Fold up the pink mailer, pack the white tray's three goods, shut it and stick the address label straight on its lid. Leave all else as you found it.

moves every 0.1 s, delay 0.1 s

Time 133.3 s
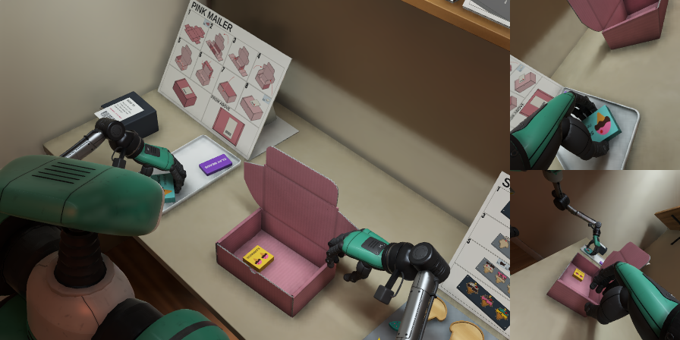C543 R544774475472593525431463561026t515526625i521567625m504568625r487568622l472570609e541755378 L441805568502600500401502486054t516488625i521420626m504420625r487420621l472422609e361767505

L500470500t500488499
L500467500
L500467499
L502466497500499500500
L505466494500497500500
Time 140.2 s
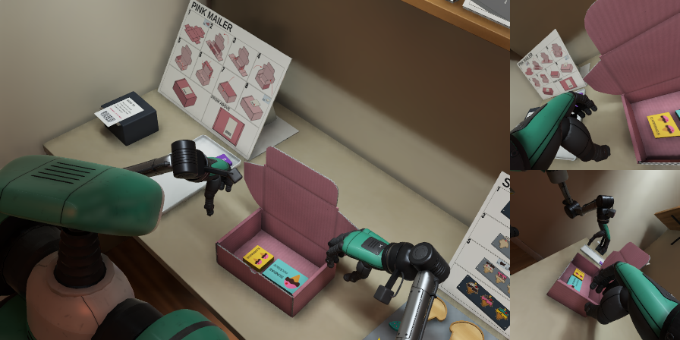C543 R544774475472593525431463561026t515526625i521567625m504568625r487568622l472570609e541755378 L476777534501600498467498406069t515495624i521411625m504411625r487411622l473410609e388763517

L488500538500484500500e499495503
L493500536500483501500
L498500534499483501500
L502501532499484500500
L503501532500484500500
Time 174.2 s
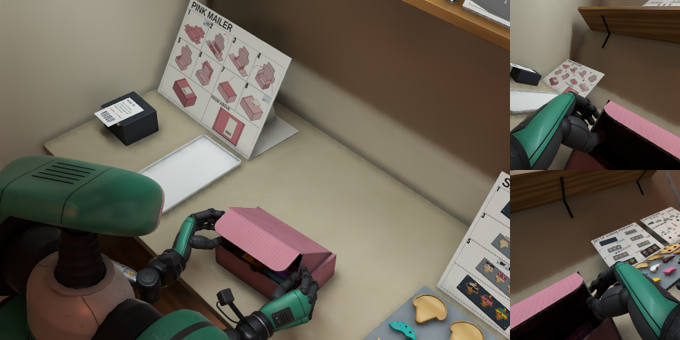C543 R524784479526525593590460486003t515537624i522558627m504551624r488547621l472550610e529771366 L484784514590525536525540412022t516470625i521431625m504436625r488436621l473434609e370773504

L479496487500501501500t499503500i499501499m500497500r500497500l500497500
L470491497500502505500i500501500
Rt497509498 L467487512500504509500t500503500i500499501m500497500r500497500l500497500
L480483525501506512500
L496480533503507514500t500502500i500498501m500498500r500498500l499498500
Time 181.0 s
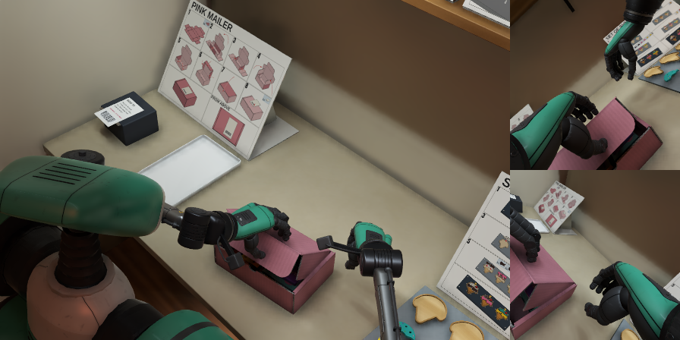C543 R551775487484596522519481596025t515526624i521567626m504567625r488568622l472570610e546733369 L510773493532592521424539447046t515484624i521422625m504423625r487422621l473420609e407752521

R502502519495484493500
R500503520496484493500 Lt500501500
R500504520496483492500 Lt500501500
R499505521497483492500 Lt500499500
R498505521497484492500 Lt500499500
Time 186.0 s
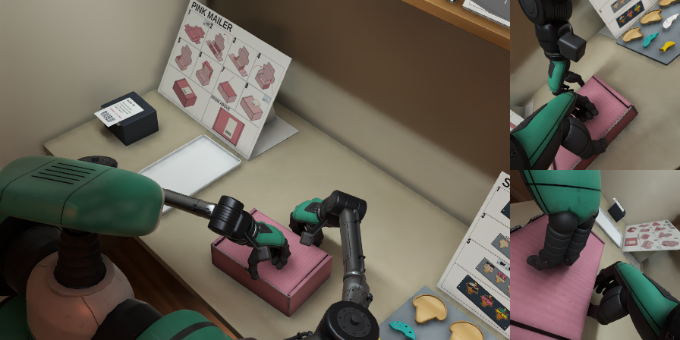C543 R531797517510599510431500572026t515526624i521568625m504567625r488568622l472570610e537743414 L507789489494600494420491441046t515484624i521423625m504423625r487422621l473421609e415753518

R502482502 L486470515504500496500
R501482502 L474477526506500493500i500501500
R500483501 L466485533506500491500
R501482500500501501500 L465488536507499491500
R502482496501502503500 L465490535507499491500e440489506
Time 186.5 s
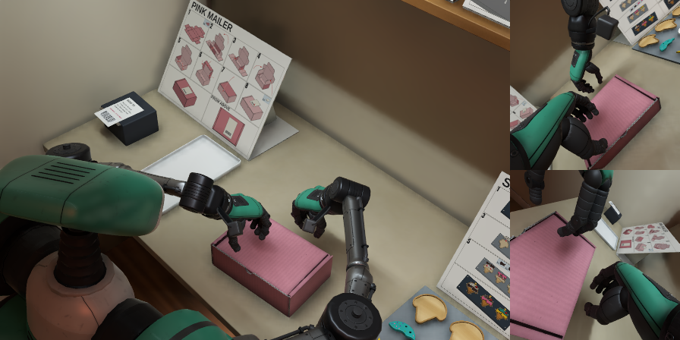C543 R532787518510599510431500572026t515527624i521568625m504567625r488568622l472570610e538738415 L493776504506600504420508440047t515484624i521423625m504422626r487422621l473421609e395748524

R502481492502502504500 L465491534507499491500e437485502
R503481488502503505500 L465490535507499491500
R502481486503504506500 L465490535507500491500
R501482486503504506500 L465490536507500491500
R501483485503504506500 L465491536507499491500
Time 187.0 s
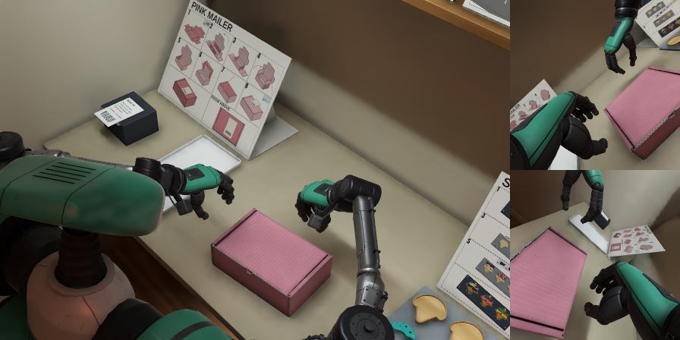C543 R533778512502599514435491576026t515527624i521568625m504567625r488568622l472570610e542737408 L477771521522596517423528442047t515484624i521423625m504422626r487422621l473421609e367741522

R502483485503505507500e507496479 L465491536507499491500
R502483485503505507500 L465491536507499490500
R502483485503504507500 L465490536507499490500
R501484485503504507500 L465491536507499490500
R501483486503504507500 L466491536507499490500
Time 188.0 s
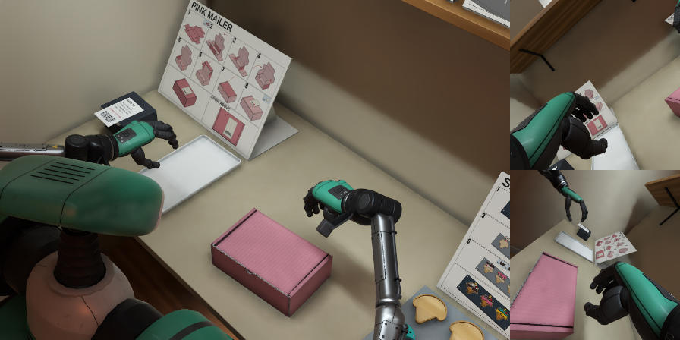C543 R533763500486596523449473582026t515527624i521568625m504567625r488568622l472570610e546736389 L447762553546581537437559450047t515484624i521423625m504422626r487422621l473421609e332716496

hold
R500500500
hold
hold
L500499499
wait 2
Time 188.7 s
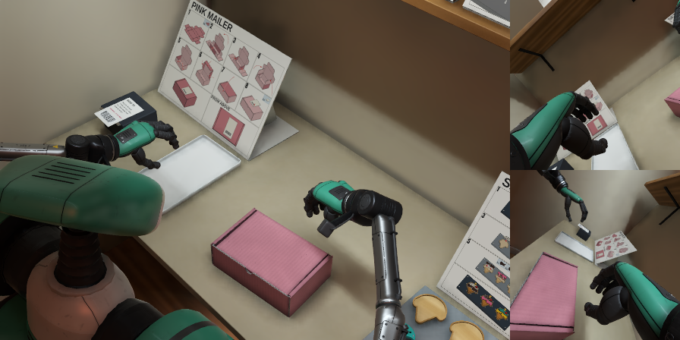C543 R533763500485596523449473582026t515527624i521568625m504567625r488568622l472570610e546736389 L447762553546581537436559450047t515484624i521423625m504422626r487422621l473421609e332716496

hold
R500503500e499511502 L500503500
R500512501e497535506 L500512500e502507501
R500522501e495554510 L501521501499500500500e503513501
R501525501e495558511 L501524501e503517500
R501520500500500500500e495553511 L500521501e502518498
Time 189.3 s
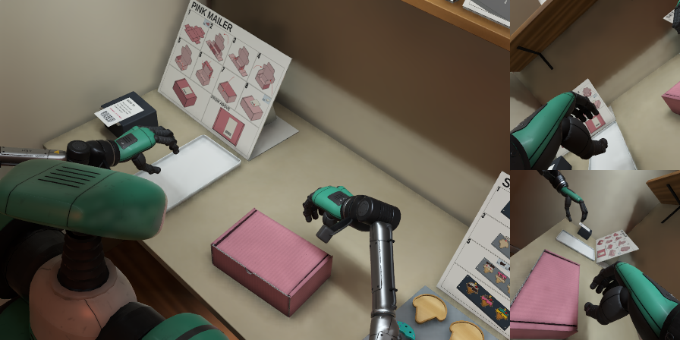C543 R533770500485596523449473582026t515527624i521568625m504567625r488568622l472570610e544756392 L447769553546581536436559450047t515484624i521423625m504422626r487422621l473421609e333721497

R500513499e496545512 L499513499e500515496
R499502499e495530511 L499503498501500500500e499508496
R499497499501500499500e496513507 L499498499
Re497502502
hold
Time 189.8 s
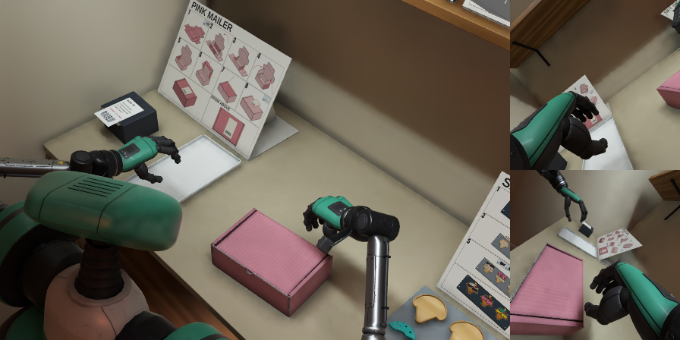C543 R534774500486596524449472582026t515527624i521568625m504567625r488568622l472570610e543769396 L447773553546581537436559450047t515484624i521423625m504422626r487422621l473421609e333725495

hold
hold
R500500500 Le498506499
Le497512498
Le497515498
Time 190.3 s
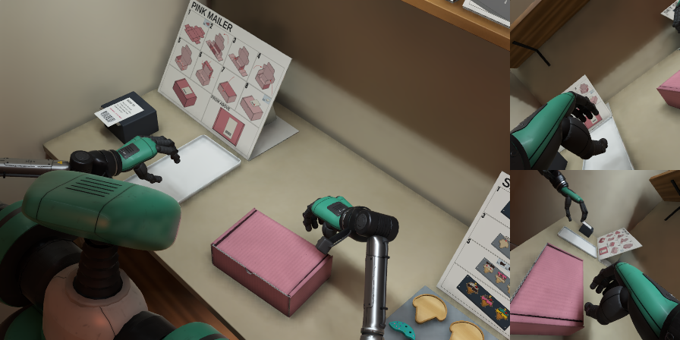C543 R533775500486596524449472582026t515527624i521568625m504567625r488568622l472570610e542770396 L447774553546581537436559450047t515484624i521423625m504422626r487422621l473421609e333726495

Le497515498
L500499500e498516498
Le496514497
Le497515497
Le497514497
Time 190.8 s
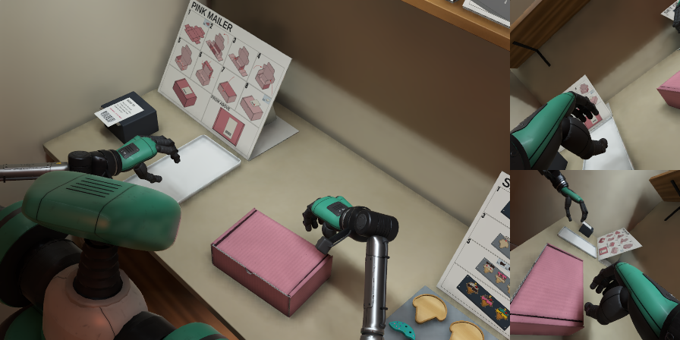C543 R533775500486596524449472582026t515527624i521568625m504567625r488568622l472570610e542770396 L447774553546581537436559450047t515484624i521423625m504422626r487422621l473421609e331734494

Le498517497
Le498516497
L500500499e499517497
Re500502501 Le500517497
L501500500e501518497
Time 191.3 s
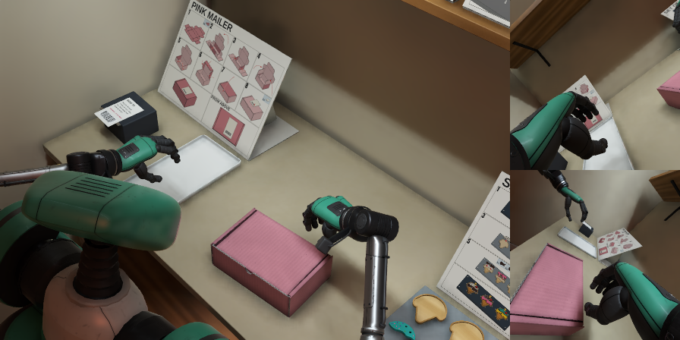C543 R533774500486596524449472582026t515527624i521568625m504567625r488568622l472570610e542770396 L447774553546581537436559450047t515484624i521423625m504422626r487422621l473421609e330742492

Le500520496
Le500521495
Le502523495
L500499500500500499500e503523494
Le506525494
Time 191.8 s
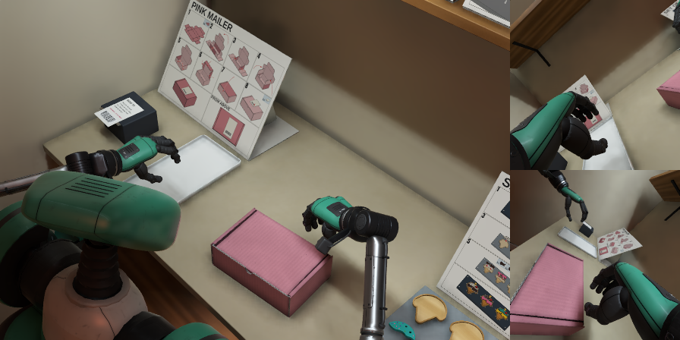C543 R533775500486596524449472582026t515527624i521568625m504567625r488568622l472570610e542770396 L447774553546581537436559450047t515484624i521423625m504422626r487422621l473421609e331756489

L500499499e506524494
Le505515497
hold
hold
hold
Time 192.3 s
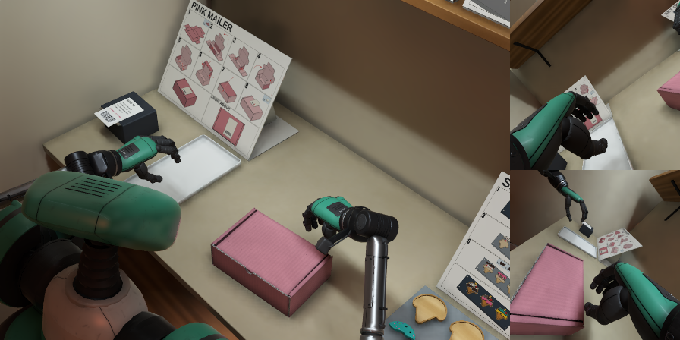C543 R533775500486596524449472582026t515527624i521568625m504567625r488568622l472570610e542770396 L447774553546581537437559450047t515484624i521423625m504422626r487422621l473421609e333763488

hold
R499501500 L482502514502500497500t500498500i500501500m500501500r500501500l500501500e491490488
R500501500499500501500 L465505528505500494500t500493499i500503499m500503499r500502500l500502500e484482478
R499500500 L460505530505499494500t500499500i500501500m500501500
R499500500 L464504527504499495500t500496500i500503500m500502500
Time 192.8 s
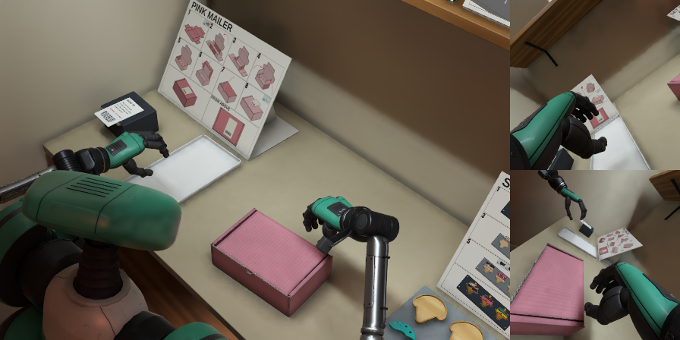C543 R533775500485596523450473582026t515527624i521568625m504567625r488568622l472570610e542770396 L437775560550576540440565453041t515480624i521425625m504424625r487423621l473422609e330759483

L467504525504499495500t500501500i500499500m501500500r500502500l500501500
L472503522504499496500t500496500i500502500m500502500
L475503519503499496500t500501500i500501500
L477504518502499496500i500501500
L472504522503499496500t500499500r500501500l500502500
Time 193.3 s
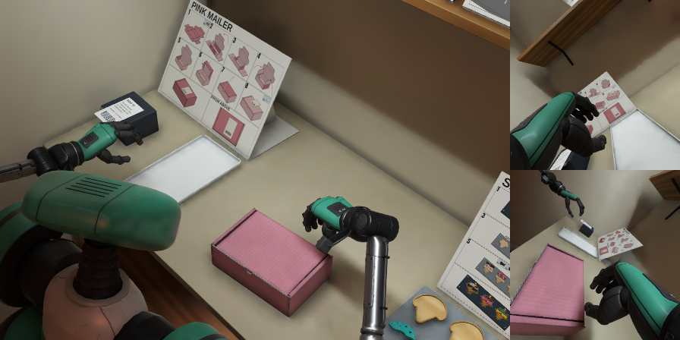C543 R533775500485596523450473582026t515527624i521568625m504567625r488568622l472570610e542770397 L422776573556569546447573457038t515479624i521427625m504426625r487425621l473423609e326738483

L464505528505499495500t500494500i500502500m500501500
L458506532505500493500t500500501i500500501r500502500l499502500
L455506533505500493500t500497500i500503500m500503500
L456506534505499493500t500501500i500502500r500502500l500502500
L457505534506498493500
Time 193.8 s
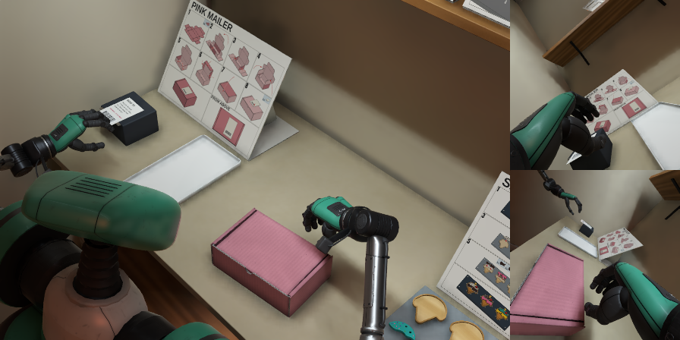C543 R533775500485596523450473582026t515527624i521568625m504567625r488568622l472570610e542770397 L401778589563558552456582463034t515477624i521428625m504428625r487427621l472425609e328732488

L459506534506499493500t500499500r500502500l500502500
L462509534505499494500t500494499i500503500m500501500
L472514532504499495500t500499500i500501500r500502500l500502500
L488519529503498496500t500496499i500503499m500502499r500502500
L504522524t500500501i500502500m500502500l500502500
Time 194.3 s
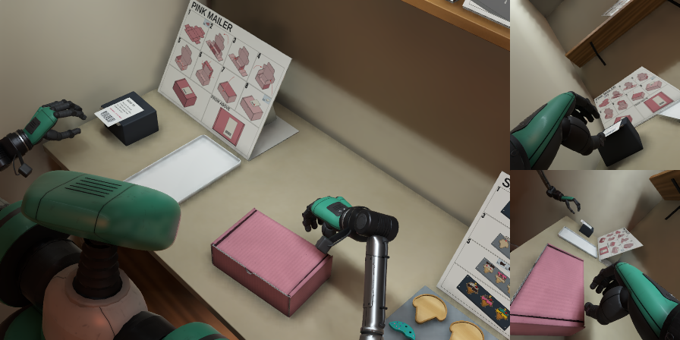C543 R533775500485596523450473582026t515527624i521568625m504567625r488568622l472570610e542770397 L383783606569545557466589471029t515474624i521431625m504430625r487430621l472428609e337738503

L513523519501499500500t500499500i500501500m500501500r500502500
L513519513t500495499i500503500m500501500
L507509506t500501500i500500501m500501500
Li500499500
Lt500503501i500499500m500501500
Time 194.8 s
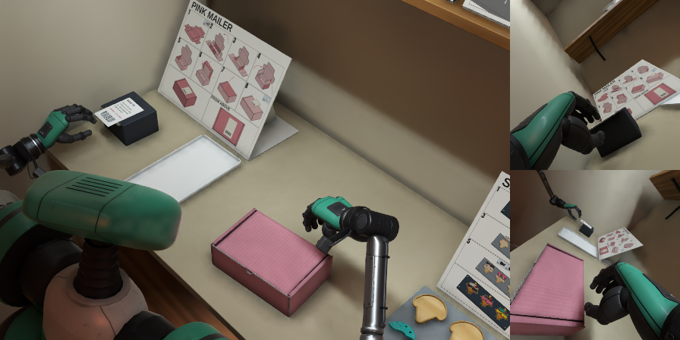C543 R533775500485596523450473582026t515527624i521568625m504567625r488568622l472570610e542770397 L387792614569544558467590472024t515472624i521433626m504432625r487432621l472430609e349745514

hold
hold
hold
L500500501
hold
hold
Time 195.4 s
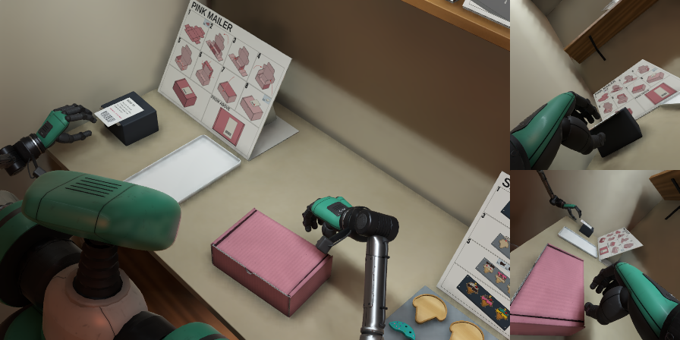C543 R533775500485596523450473582026t515527624i521568625m504567625r488568622l472570610e542770397 L387792614568544558467590472026t515474625i521433625m504433625r487432621l472430609e349745514

hold
L507499505
L514499511t500499500i500501500m500501500r500501500l500502500
L515500512t500495499i500502500
L513500510t500497500m500502500r500502500l500502500
L511499509t500497499m500501500r500502500l500502500
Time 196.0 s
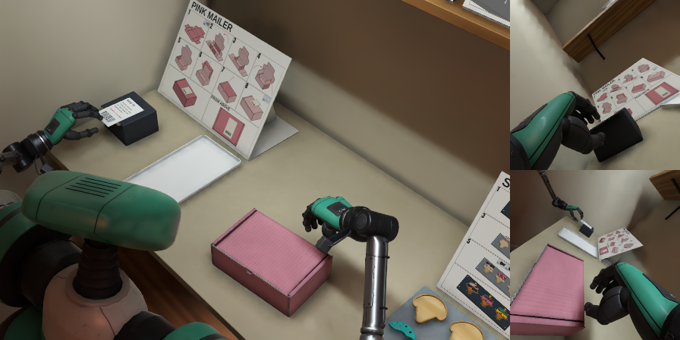C543 R533775500485596523450473582026t515527624i521568625m504567625r488568622l472570610e542770397 L392792618568544558467590472024t515472624i521434625m504433625r487433621l472431609e352747517

L509499507500500500500t501494498i500503499m500501499
L506499504t500499500i500501500m500499500
Lt500497500i500502500m500501500
Lt500494499i500503499m500502500
Lt500501500i500501500m500501500r500502500l500502500
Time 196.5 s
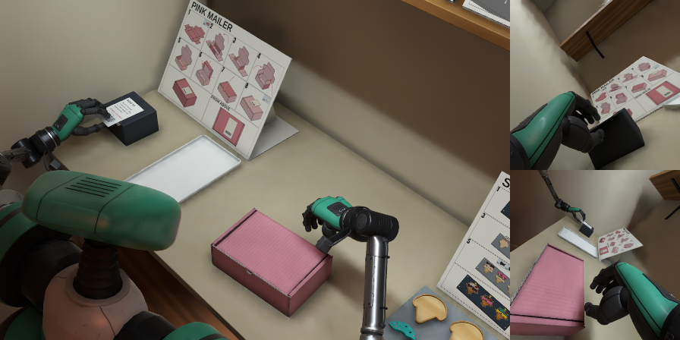C543 R533775500485596523450473582026t515527624i521568625m504567625r488568622l472570610e542770397 L396791621569544558467590471018t515468624i521436625m504434625r487435621l472433609e355749519

Lt499500501i500503501m500504501r500504500l500505500
Li500502501r500504500l500505500
Lt500498501i500505500m500505500r500504500l500505500
Lt500496501i500506500m500506500r500504500l500505500
Lt500496500i500505500m500506500r500505500l500505500
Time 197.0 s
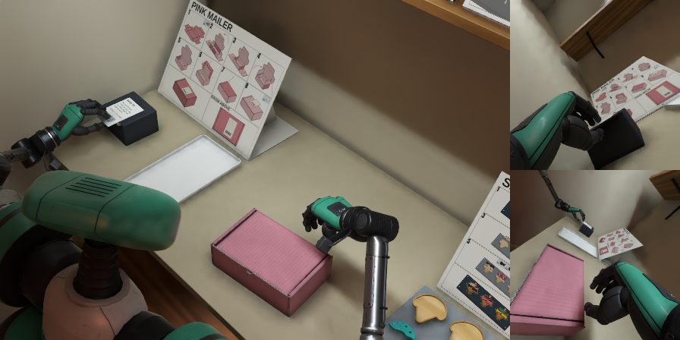C543 R533775500485596523450473582026t515527624i521568625m504567625r488568622l472570610e542770397 L396791621569544558467590471011t515465624i521441626m504439626r487439621l472438609e355749519

Lt500495500i500504500m500505500r500505500l500505500
Lt500494499i500500499m500500499r500505500l500505500
Lt500496499i500504499m500502499r500506500l500505500
Lt501492497i500506498m500503498r500504500
Lr501502499
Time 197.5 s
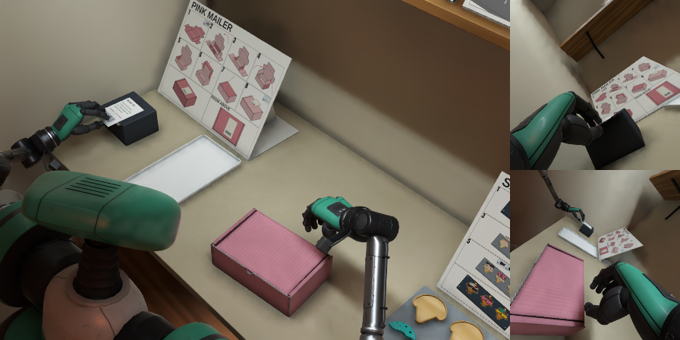C543 R533775500485596523450473582026t515527624i521568625m504567625r488568622l472570610e542770397 L396791621569544558467590472002t515460625i521444626m504443626r487446622l472447609e355749519

Lt501490497i499506498m500504499r501503499l500502500
Lt501490497i499507498
L500500500
L499493500
L499484499r500503498
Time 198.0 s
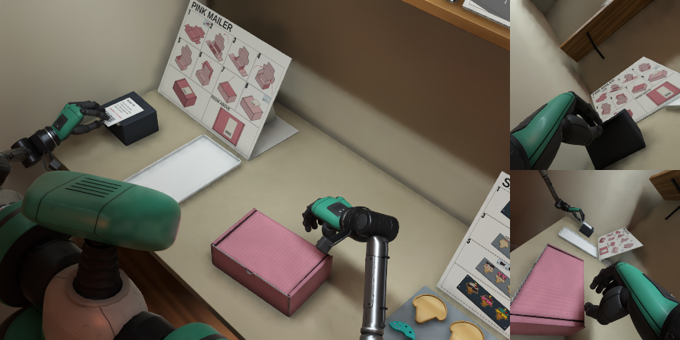C543 R533775500485596523450473582026t515527624i521568625m504567625r488568622l472570610e542770397 L396791621569543558467590472000t515459624i521446626m504445626r487447622l472450609e355748519

L498475499m501503499
L498468498t501491497i500507498r500502499l500501500
L501464494
L506465490
L517477477
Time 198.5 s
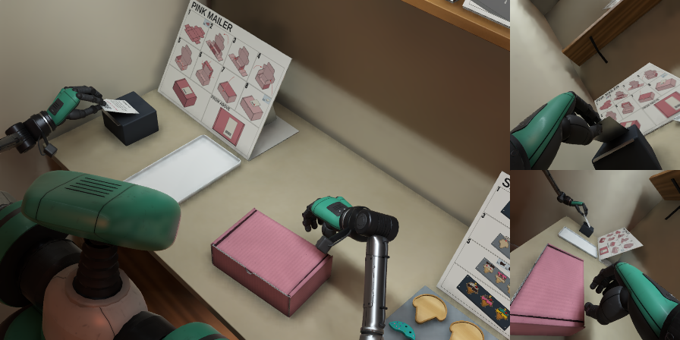C543 R533775500485596523450473582026t515527624i521568625m504567625r488568622l472570610e542770397 L396776619568544558467590471000t515458624i521447626m504446626r488450621l472450609e347742513

L528490464500500499500e475494475
L532496458e477498474
L533499457501500499500e481500476
L534499457e485501479
L533499456500500499500e489501483
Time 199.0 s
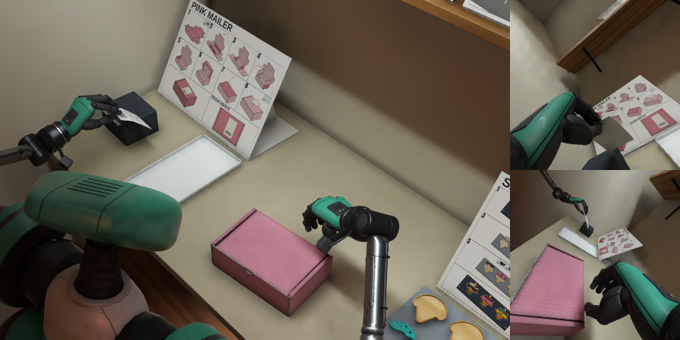C543 R533775500485596523450473582026t515527624i521568625m504567625r488568622l472570610e542770397 L411771600568543560468590472000t515458624i521447626m504446626r488450621l472451609e335739500

L533500457e491502485
L534500458500500499500
L534500458
L535499459501500499500
L536499461501499499500
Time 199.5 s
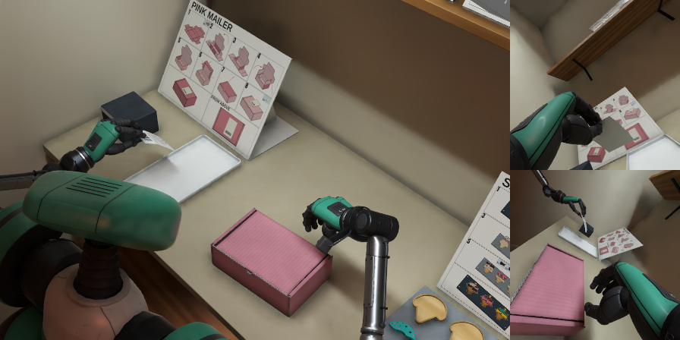C543 R533775500485596523450473582026t515527624i521568625m504567625r488568622l472570610e542770397 L429771577568542560470591471000t515458624i521447626m504446626r488450621l472451609e330741492

L538499463
L540500465500499499500e511503519
L542500467
L542500469500499499500
L542500469501498499500
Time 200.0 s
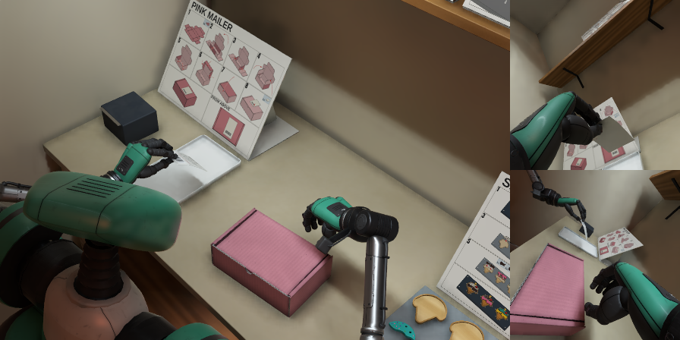C543 R533775500485596523450473582026t515527624i521568625m504567625r488568622l472570610e542770397 L454771556567540562472592471000t515458624i521447626m504446626r488450621l472451609e338742504

L543501469501498499500
L543500469t501493497m500504498
L542500469500498499500
L541500469e559504532
L539500467501498499500e562506526
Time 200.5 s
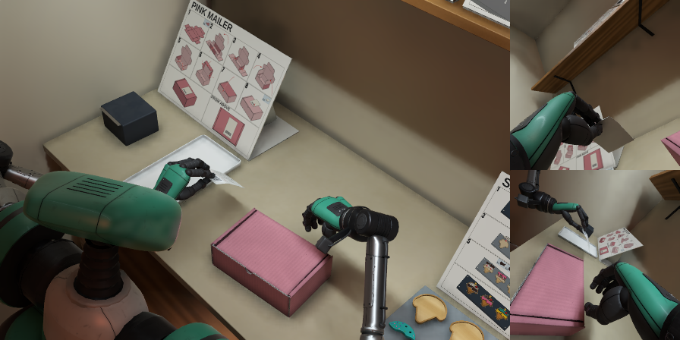C543 R533775500485596523450473582026t515527624i521568625m504567625r488568622l472570610e542770397 L475772541566538565475592470000t515458624i521447626m504446625r488450621l472451609e357743521

L536500466501498499500e561509519
L531502464501497498500e557514513
L527502463501497498500e556516506
L523503461501497498500e550523499
L521503460501498498500e542535492
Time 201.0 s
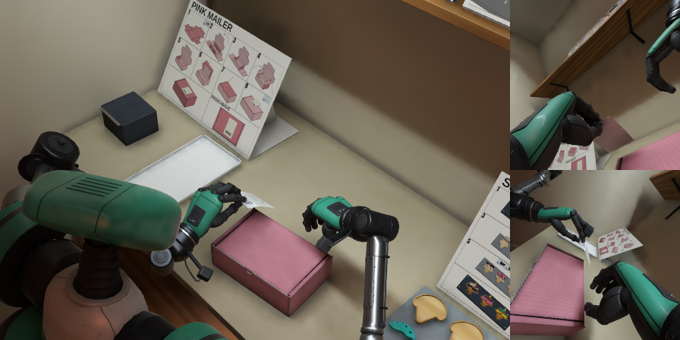C543 R533775500485596523450473582026t515527624i521568625m504567625r488568622l472570610e542770397 L492773522564536568479593471000t515458624i521448626m504446625r488450621l472451609e389749530

L520502460501497497500e536545485
L519503460501497497500e532549479
L519502459501497497500e529548472
L517503462501497497500e525543469
L510501477e515526480
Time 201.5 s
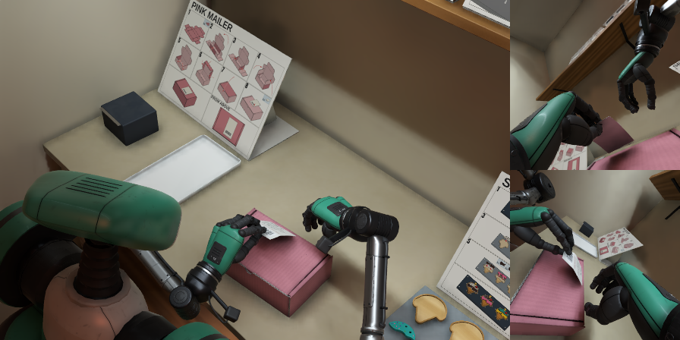C543 R533775500485596523450473582026t515527624i521568625m504567625r488568622l472570610e542770397 L503774500561532573486594471000t515458624i521448626m504446625r488450621l472451609e410772521

L503500492e504509493
hold
hold
R491503502494500496500 L503501501501501501500
R482507504488500493500 L506501502502502503500e497502500
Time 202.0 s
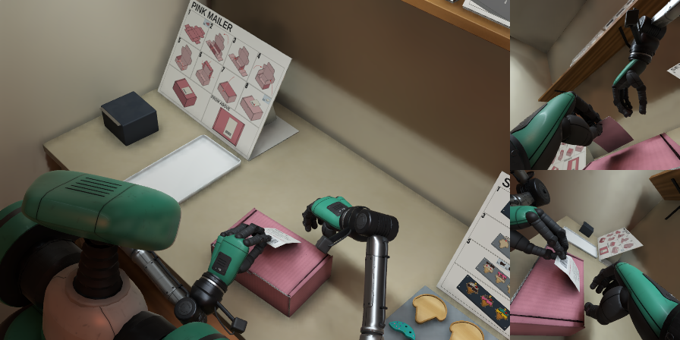C543 R533775500486597522450474582026t515527624i521568625m504567625r488568622l472570610e542770397 L505775496560531573487595471000t515458624i521448626m504446625r488450621l472451609e413779516

R478508506486500491500 L506501504503502503500e495504499
R479508506487500491500 L505501504503501503500e495504499
R484507506492500495500 L503504501
R490508506497500498500 L500508498
R492509507 L497511496
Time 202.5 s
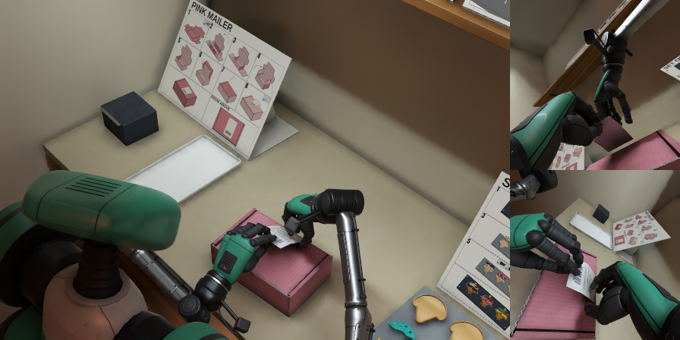C543 R523780503498600502448498585026t515527624i521568625m504567625r488568622l472570610e542765406 L508776498560531574482595475000t515458624i521448626m504446625r488450621l472451609e412780515

R492509508 L495512494e493510494
R491509508 L494514494e490514491
R491509507 L494514494t500493498i499507497m500502499e492512492
R491509508 L495515495
R492509508 L497514496
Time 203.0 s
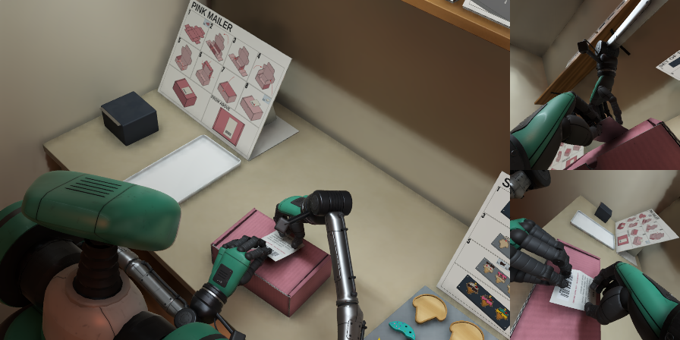C543 R518785507498600502448498585026t515527624i521568625m504567625r488568622l472570610e539768410 L505785495560531574482595475000t515459624i521448625m504446625r488450621l472451609e408786511

L498509498
R498501501
hold
hold
hold
hold
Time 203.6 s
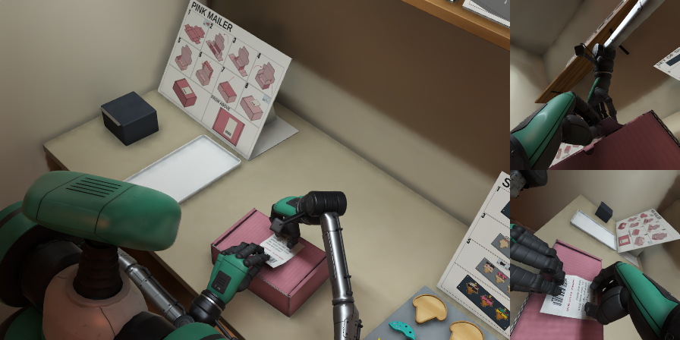C543 R517787509498600502448498585026t515527624i521568625m504567625r488568622l472570610e538768411 L504787494560531574482595475000t515459624i521448625m504446625r488450621l472451609e408787510

hold
R500499499
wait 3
R500505500
R500510500
R500513500
